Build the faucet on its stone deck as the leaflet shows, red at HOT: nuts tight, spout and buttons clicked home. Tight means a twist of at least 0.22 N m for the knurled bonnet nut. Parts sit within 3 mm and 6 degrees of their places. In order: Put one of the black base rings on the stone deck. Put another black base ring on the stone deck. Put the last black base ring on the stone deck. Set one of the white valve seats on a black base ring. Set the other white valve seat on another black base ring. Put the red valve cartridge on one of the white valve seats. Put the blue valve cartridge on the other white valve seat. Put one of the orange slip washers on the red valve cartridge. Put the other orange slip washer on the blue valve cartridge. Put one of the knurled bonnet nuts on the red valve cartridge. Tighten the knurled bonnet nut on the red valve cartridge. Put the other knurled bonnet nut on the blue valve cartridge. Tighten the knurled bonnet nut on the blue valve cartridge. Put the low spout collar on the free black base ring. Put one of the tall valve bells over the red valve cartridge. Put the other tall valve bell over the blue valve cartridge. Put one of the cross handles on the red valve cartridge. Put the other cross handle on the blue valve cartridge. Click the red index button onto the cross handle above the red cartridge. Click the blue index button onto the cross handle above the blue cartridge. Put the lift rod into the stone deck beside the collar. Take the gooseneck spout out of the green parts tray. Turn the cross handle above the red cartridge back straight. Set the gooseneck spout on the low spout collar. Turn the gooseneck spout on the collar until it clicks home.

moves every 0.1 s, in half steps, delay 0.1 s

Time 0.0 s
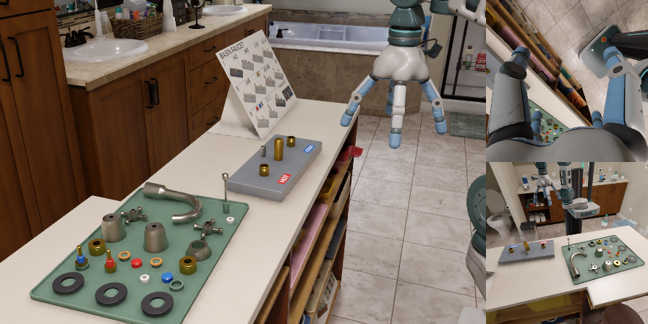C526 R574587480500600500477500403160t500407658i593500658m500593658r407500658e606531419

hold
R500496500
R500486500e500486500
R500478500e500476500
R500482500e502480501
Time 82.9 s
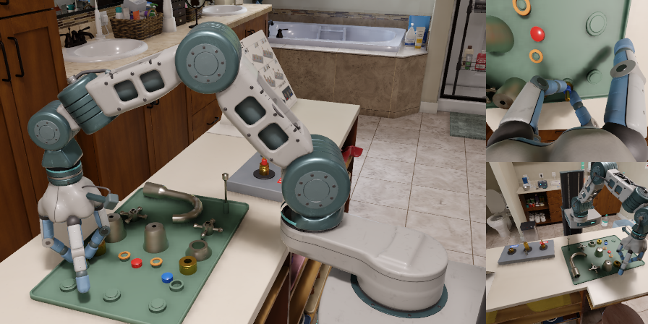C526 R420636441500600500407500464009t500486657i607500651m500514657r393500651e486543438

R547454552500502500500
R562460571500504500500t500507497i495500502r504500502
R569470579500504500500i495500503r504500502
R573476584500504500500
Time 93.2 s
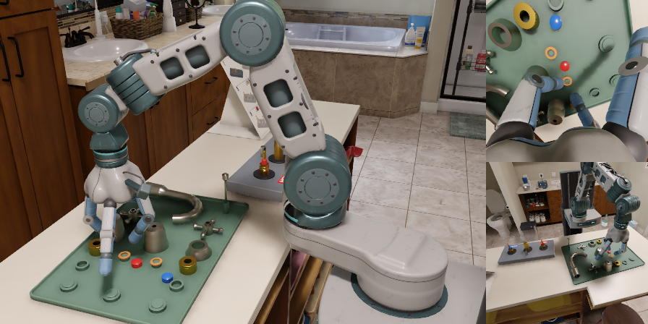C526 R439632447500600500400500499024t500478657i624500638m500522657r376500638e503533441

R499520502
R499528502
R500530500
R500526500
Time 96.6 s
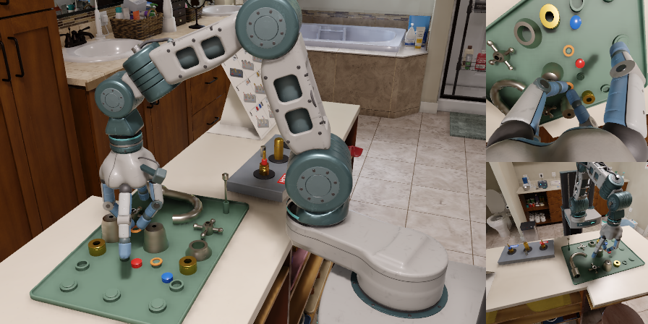C526 R446627456499600500400499498003t500489658i601500654m500511658r398500654e511531444

R575468581
R577470581
R576470579
R576472579
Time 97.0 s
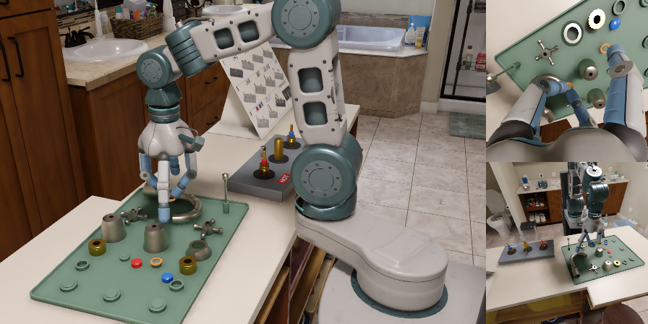C526 R462619473499600500400499498003t500489658i597500656m500511658r402500656e525528449

R573472580
R573470580
R575470581
R576470579
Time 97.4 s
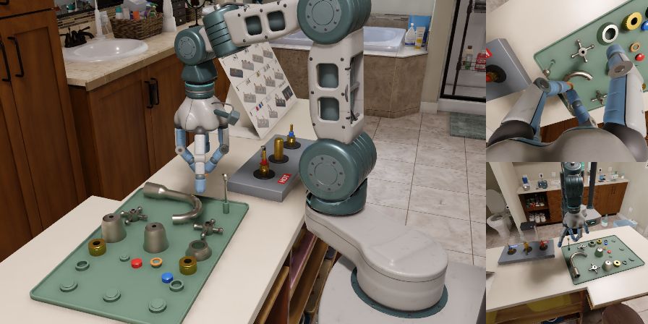C526 R478613490499600500400499498003t500489658i597500656m500511658r402500656e536527452

R575472581e534500525
R575472581e532500529
R576474579
R574484578
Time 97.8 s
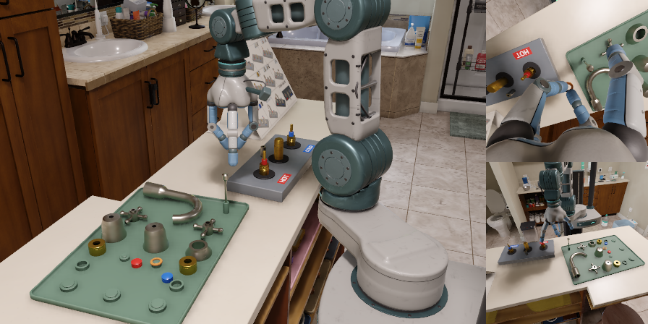C526 R494607508500600500400500498003t500489658i597500656m500511658r402500656e544527457

R570500573
R557524560
R538542540
R518544521
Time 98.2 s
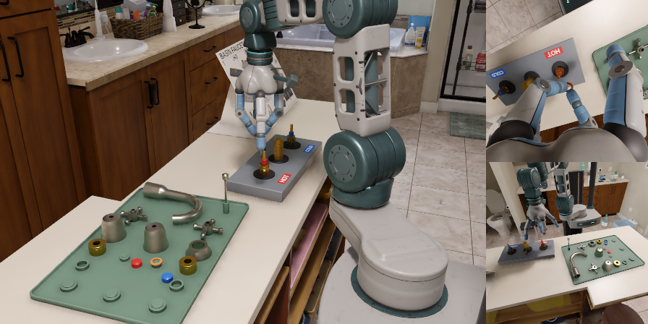C526 R509607523500600500400500498003t500489658i597500656m500511658r402500656e548528464

R505536507
R502522501
hold
hold
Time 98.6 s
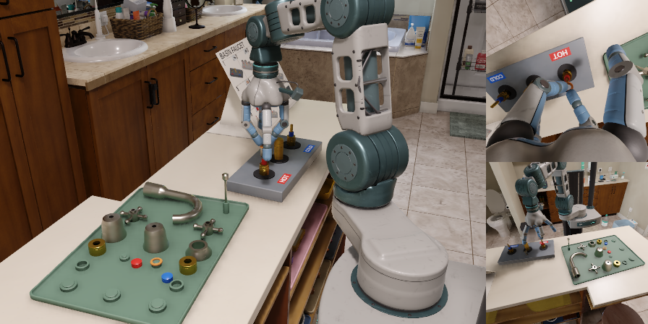C526 R511614526500600500400500498003t500489658i597500656m500511658r402500656e547529467

hold
hold
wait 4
R500504500
R500508500
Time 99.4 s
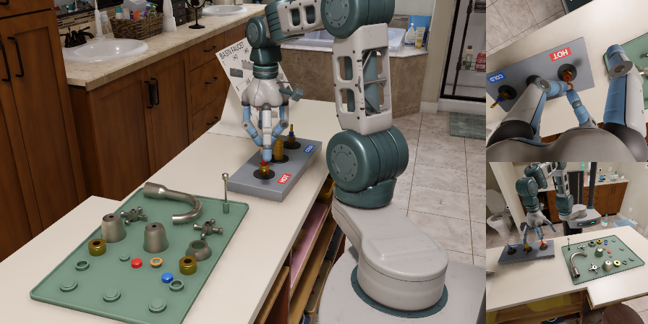C526 R511614526500600500400500498003t500489658i597500656m500511658r402500656e547529467

R500510500
R500512500
R500512500
R500510500
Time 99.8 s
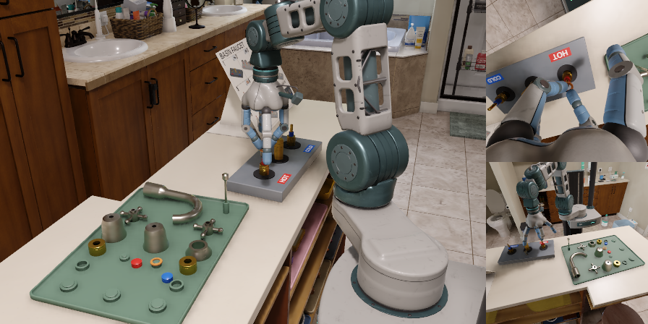C526 R511617526500600500400500498003t500489658i597500656m500511658r402500656e547529467

R500510500
R500512500
R500512500
R500512500
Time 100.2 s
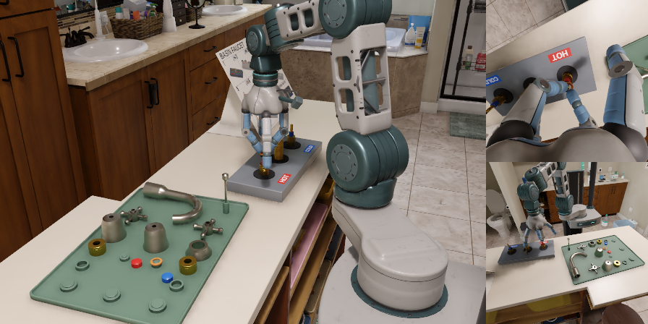C526 R511619526500600500400500498003t500489658i597500656m500511658r402500656e547529468

R500510500
R500512500
R500516500
R500516500
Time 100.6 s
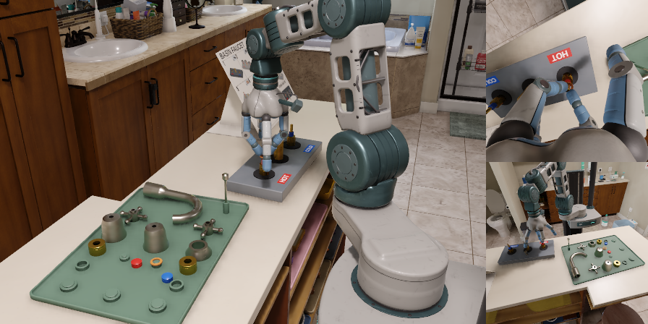C526 R511621526500600500400500498003t500489657i597500656m500512658r402500656e546529469

R500512500
R500512500
R500510500
R501508498
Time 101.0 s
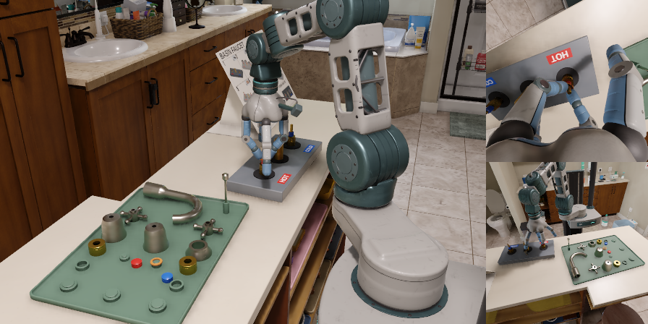C526 R511624526500600500400500498003t500489657i597500656m500512658r402500656e546530470

hold
R500500500
hold
hold
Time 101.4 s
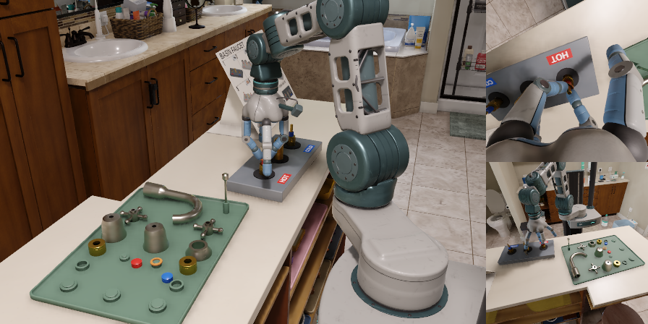C526 R511624526500600500400500498003t500490657i597500656m500512658r402500656e546530470

hold
hold
hold
R498492499t500505498i502500499m500492496r499500499
R497484501t500504499i506500497m500494497r494500497
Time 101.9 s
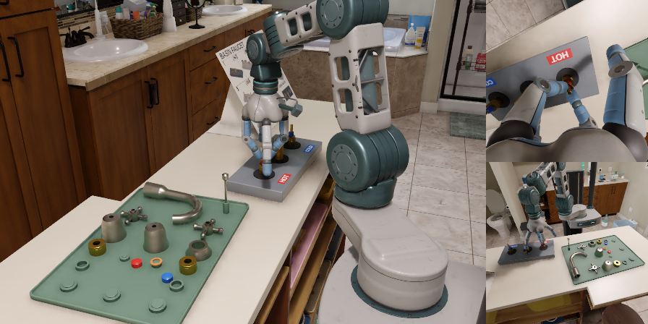C526 R511624526500600500400500498003t500490657i597500656m500512658r402500656e546530470

R499486502i509500495r491500495
R501494498i510500495r490500495
Ri508500495r492500496
hold
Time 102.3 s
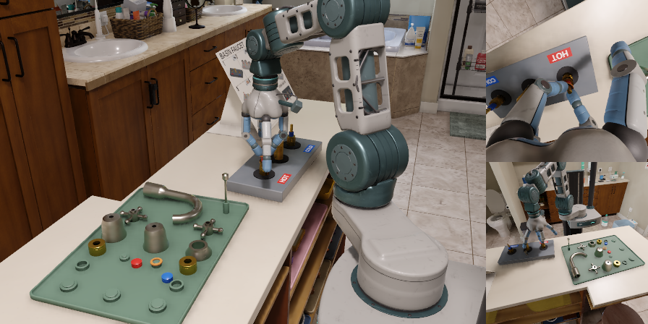C526 R511621526500600500400500498003t500490658i605500652m500512658r395500652e546529469

R498504499
R500506500i502500499r496500497
R501508498i502500499r495500496
R501506498
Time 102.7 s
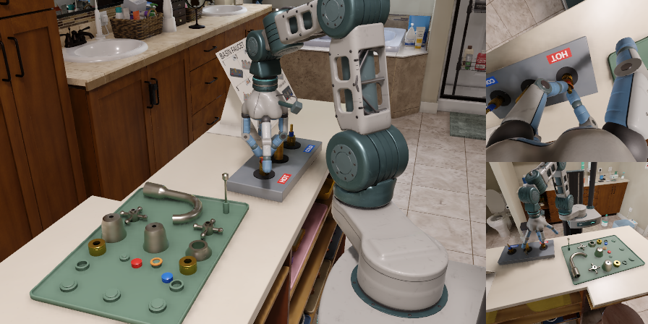C526 R511622526500600500400500498003t500490658i610500649m500512658r389500649e546529469

Rr499500499
Rr502500502
hold
R499498502
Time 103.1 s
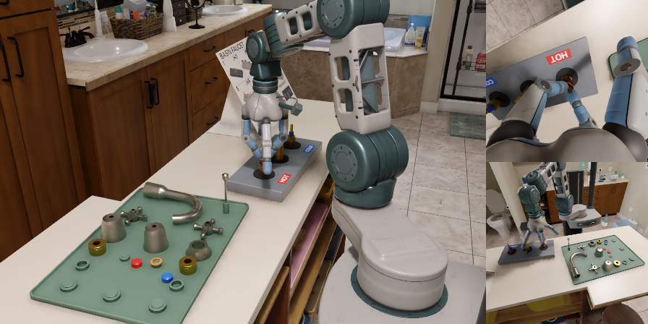C526 R511623526500600500400500498003t500490658i611500648m500512658r386500646e546529469

R499496502r498500498
R500498504r496500496
hold
hold
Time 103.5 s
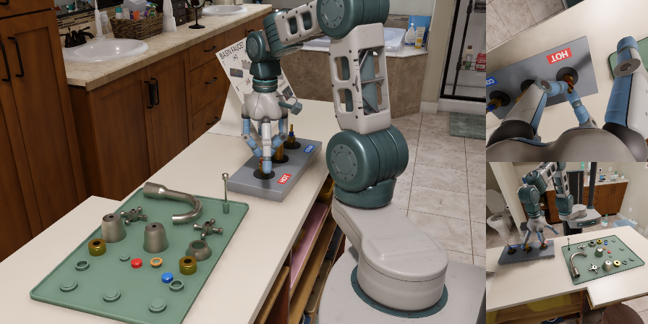C526 R511622526500600500400500498003t500490658i611500648m500512658r386500647e546529469

hold
hold
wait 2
R500504500
R500508500
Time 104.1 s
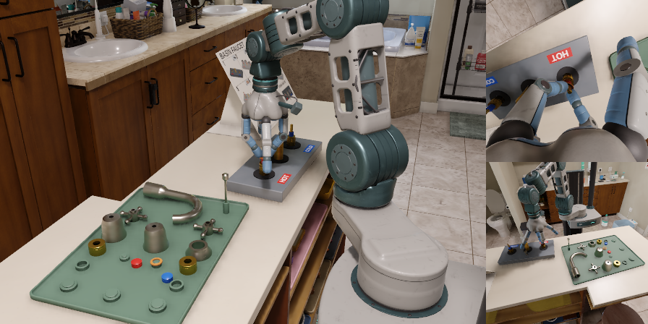C526 R511622526500600500400500498003t500490658i611500648m500512658r383500645e546530470

R500508500
R500504500
R501504498
Rt500504497m500493496
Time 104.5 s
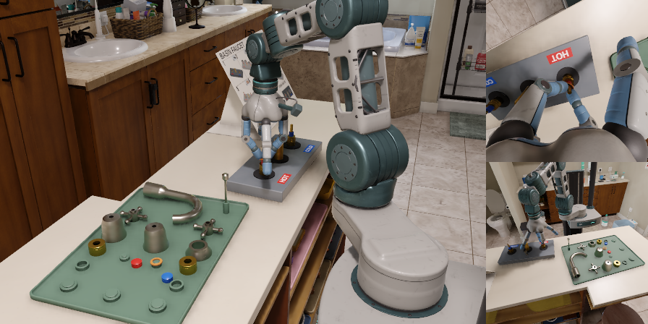C526 R511624527500600500400500498003t500490658i611500648m500512658r383500644e546530470

Rt500505497i498500501m500492496r501500501
R500500500t500506497i496500503m500490495r502500502
Ri494500504r504500503
Ri494500504
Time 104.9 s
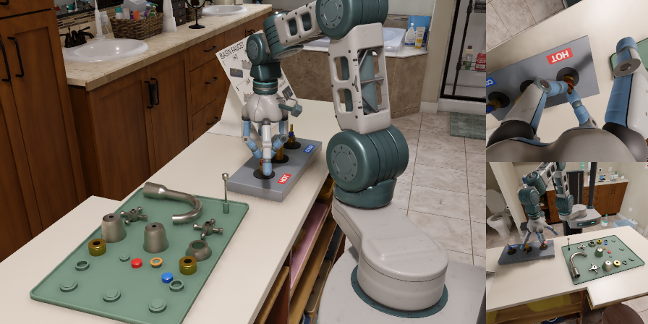C526 R511624526500600500400500498003t500489658i610500649m500512658r384500645e546530470

Rr503500502
Rr503500502
Ri498500501r503500502
R500496500t500504498i501500499m500494497
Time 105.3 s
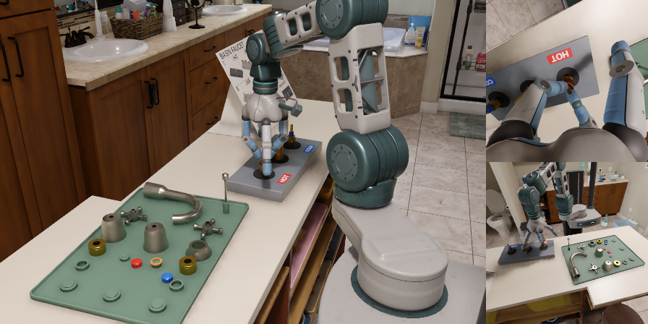C526 R511624527500600500400500498003t500490658i604500653m500512658r388500648e546530470

R500488500i504500498r501500500
R500484500i506500497r499500499
R500490500i505500497r499500499
R500496500i504500497
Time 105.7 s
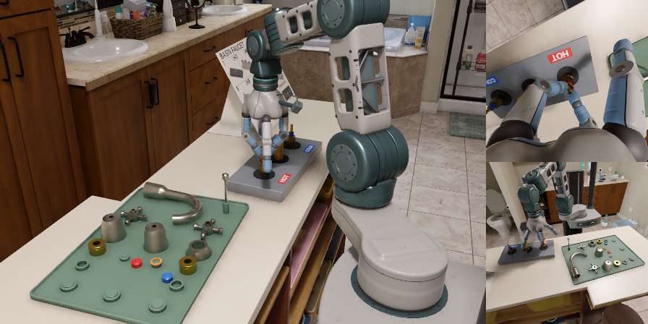C526 R511621526500600500400500498003t500490658i608500651m500512658r389500649e546529469

Ri505500496
R501500498i502500498
R499504497
R499506497
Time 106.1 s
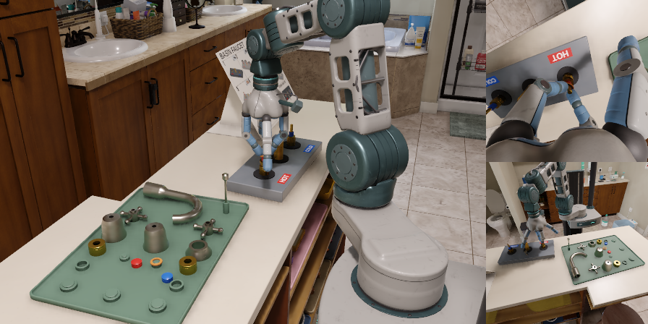C526 R511621526500600500400500498003t500490658i612500648m500512658r389500648e546529469

R499508497
R501506498
hold
R500500500
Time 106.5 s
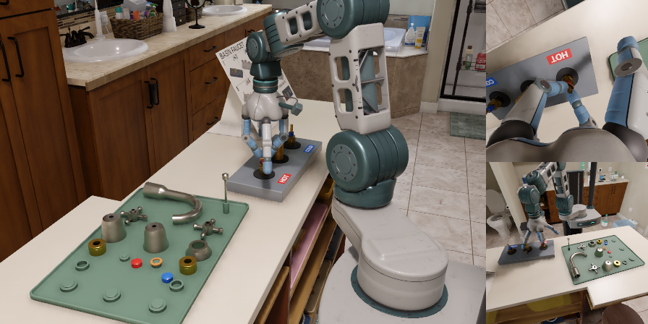C526 R511623526500600500400500498003t500490658i611500648m500512658r389500648e546529469

R500498500
R499496502
R500496504
hold
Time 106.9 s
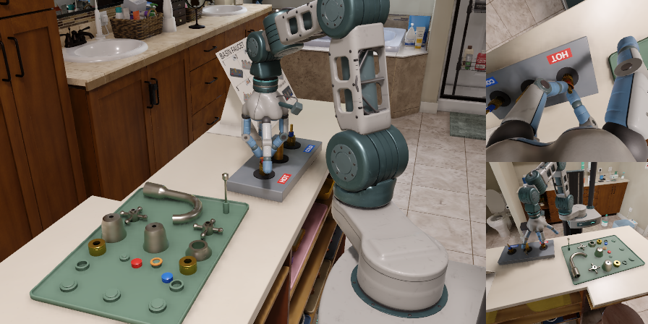C526 R511622526500600500400500498003t500490658i611500648m500512658r389500648e546529469

hold
R500500500
hold
hold
hold
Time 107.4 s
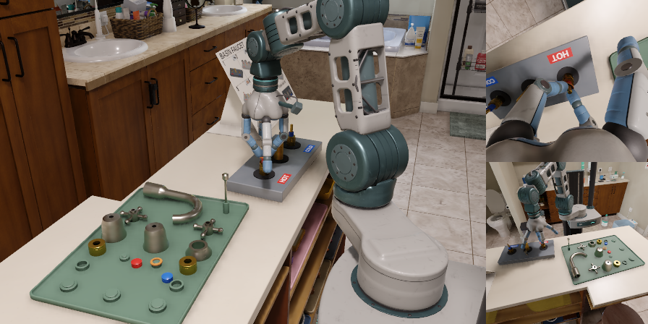C526 R511622527500600500400500498003t500490658i611500648m500512658r389500648e546530469

R500502500
R499504502
R499508502
R500508500
R500506500
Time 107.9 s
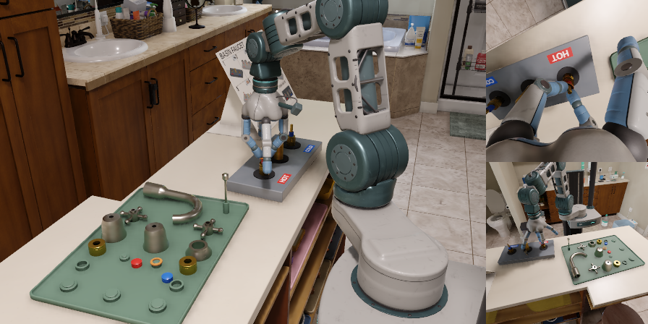C526 R511623527500600500400500498003t500490658i611500648m500512658r389500648e546530470

hold
hold
R501492498i499500501m500493497
R501482498t500505497i498500502m500492496r502500501
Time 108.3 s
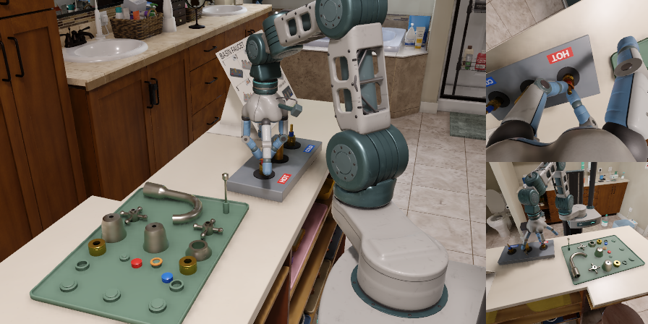C526 R511624527500600500400500498003t500490658i611500648m500512658r389500648e545530470

R501484498i497500502m500493496r503500502
Rt500503498i499500501m500494497r501500501
hold
R498500499i502500499r498500499
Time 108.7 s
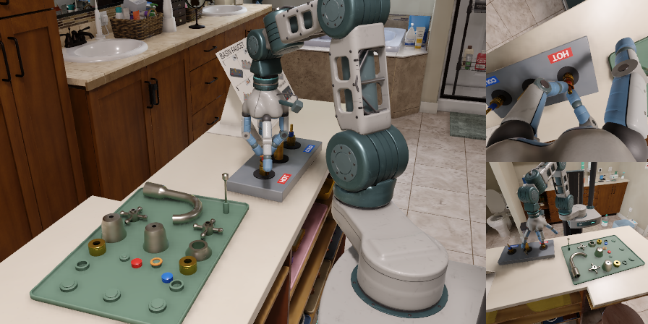C526 R511621527500600500400500498003t500490657i609500650m500512658r391500650e546529469

R499502497
R499504497
R501506498i501500499r499500499
R501508498
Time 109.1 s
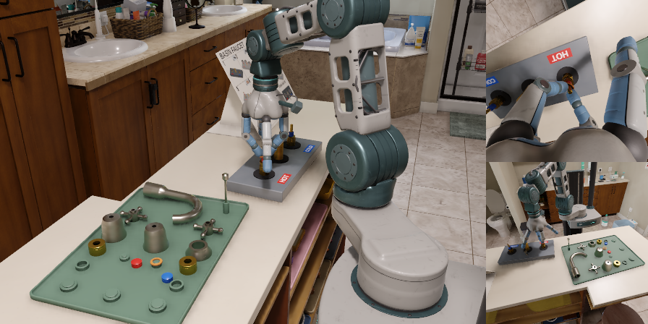C526 R511622526500600500400500498003t500490657i611500649m500512658r389500649e546529469

hold
hold
R500498500
R499496502
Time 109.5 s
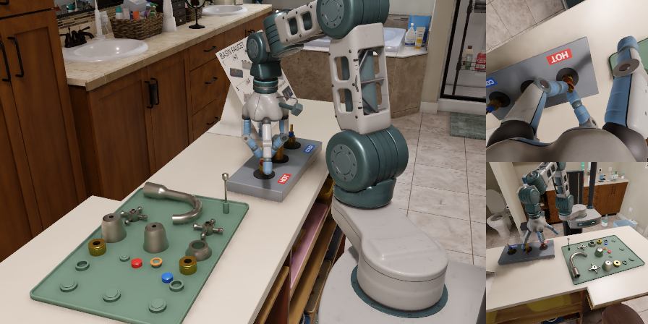C526 R511623526500600500400500498003t500490657i611500648m500512658r389500648e546529469

hold
R500498504
hold
Rt500504498i499500501m500493496r501500501
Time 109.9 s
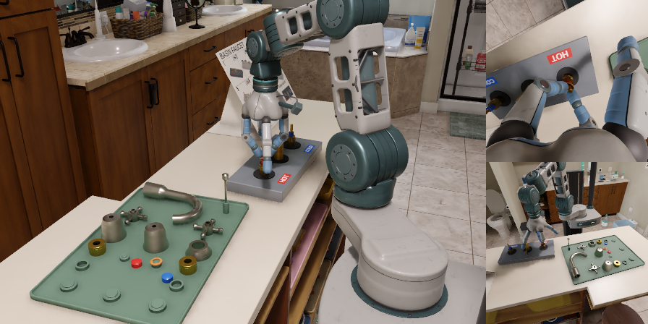C526 R511622526500600500400500498003t500490657i612500648m500512658r389500648e546529469

hold
hold
hold
R500500500
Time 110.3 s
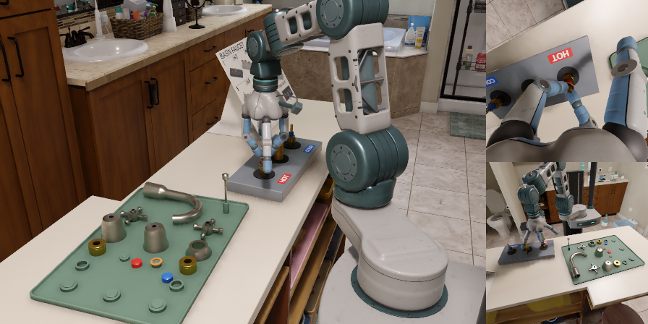C526 R511622527500600500400500498003t500490657i611500649m500512658r389500649e546530470

R500504500
R500508500m500492496
R500508500r501500500
R500506500t500505498i499500500
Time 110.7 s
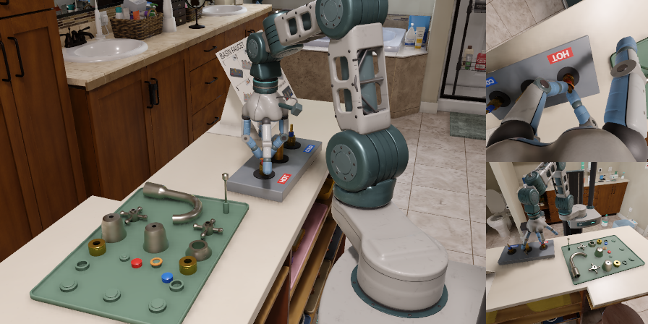C526 R511623527500600500400500498003t500490657i611500649m500512658r389500649e546530470

Rr502500501
Ri498500501r503500502
Ri496500502r503500502
Ri495500503m500491495r504500502
R500496500t500506497i494500503m500490495r505500503
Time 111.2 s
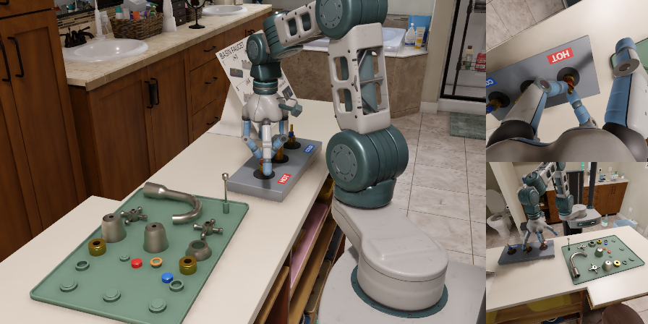C526 R511624527500600500400500498003t500490658i609500650m500512658r392500651e545530470

R500486500i494500503m500489495r505500503
R500482500i495500503r505500503
R501488498i496500503r504500502
Ri497500502r503500502
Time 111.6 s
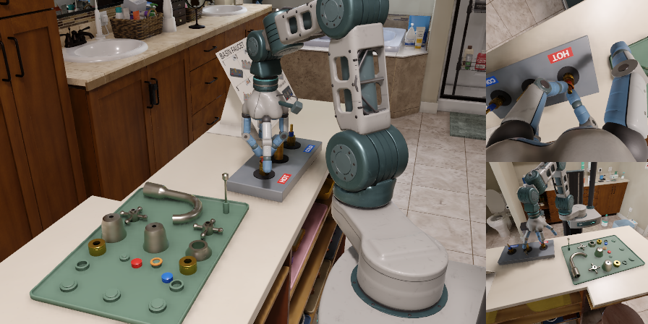C526 R511622527500600500400500498003t500490658i602500653m500512658r398500654e546529469

hold
R498502499
R499504497
R499506497i499500500r499500499
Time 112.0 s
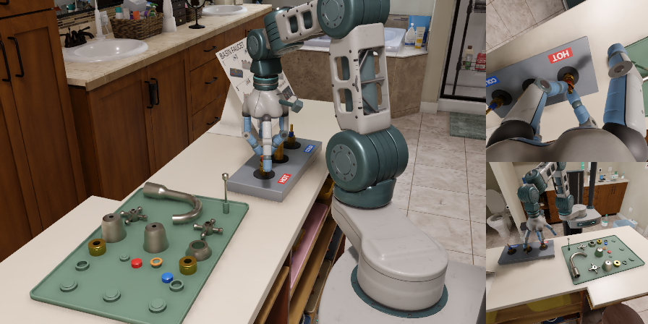C526 R511621527500600500400500498003t500490658i599500655m500512658r400500655e546529469

R501508498
R501506498
Rm500489494r502500501
hold
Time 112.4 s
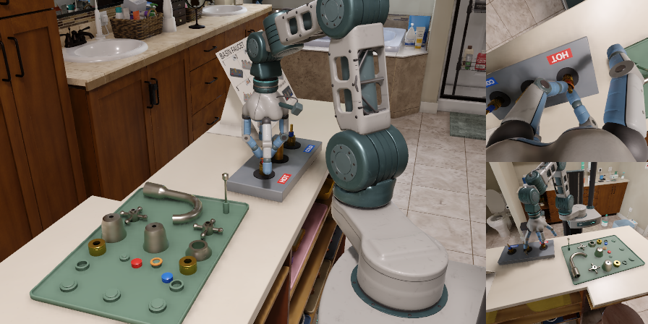C526 R511623526500600500400500498003t500490658i598500655m500512658r400500655e546529469

R500498500
R499496502
R500496504
R500498504
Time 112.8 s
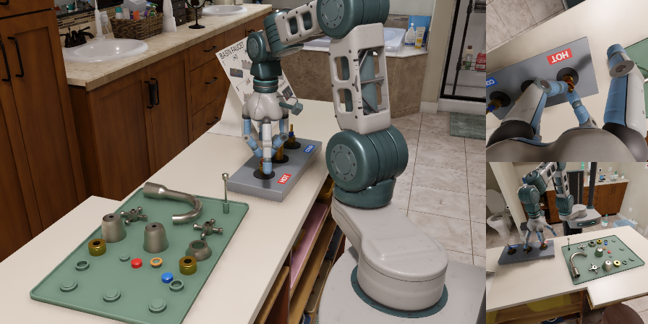C526 R511622526500600500400500498003t500489658i598500655m500512658r402500656e546529469

hold
hold
hold
hold
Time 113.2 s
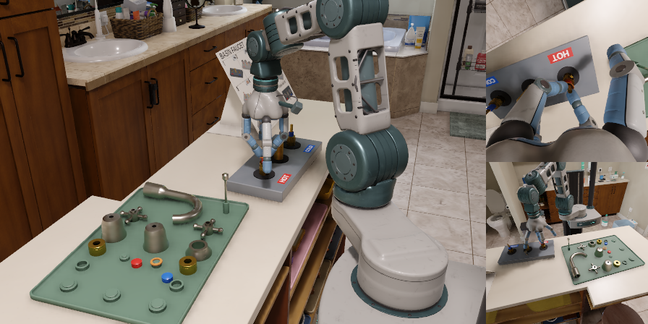C526 R511622527500600500400500498003t500489658i598500655m500512658r402500656e546530470

hold
R500502500
R500506500
R500508500
R500508500
R500506500
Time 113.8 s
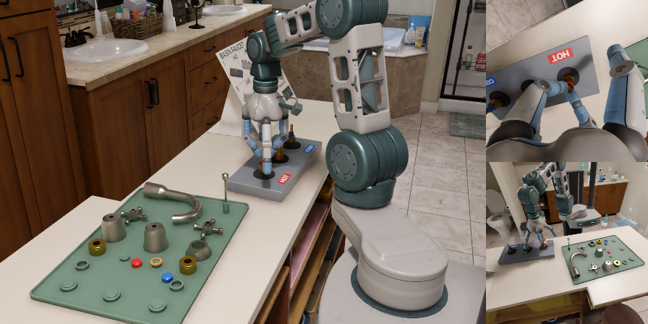C526 R511623527500600500400500498003t500489658i598500655m500512658r402500656e545530470

hold
hold
hold
R501490498
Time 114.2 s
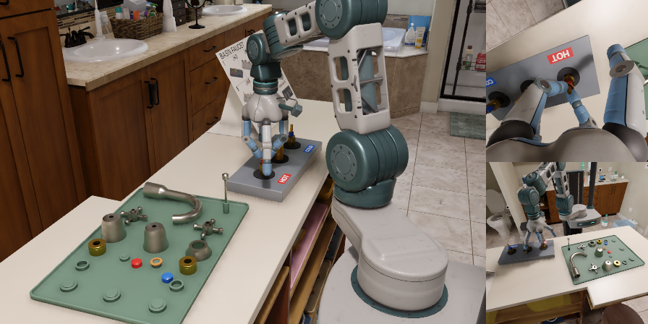C526 R511624527500600500400500498003t500489658i598500655m500512658r402500656e545530470

R501482498
R499484497
hold
hold
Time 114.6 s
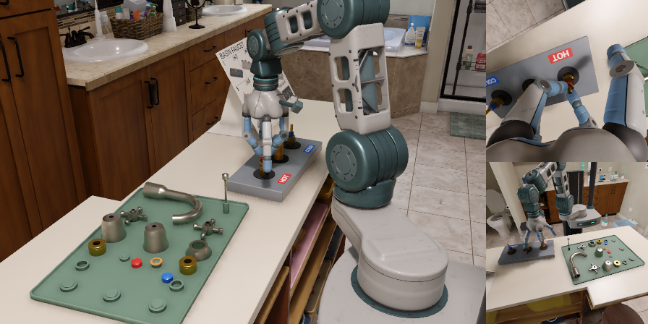C526 R511621527500600500400500498003t500489658i598500655m500512658r402500656e546529469

hold
R501502498
R501506498
R499506497
R499506497
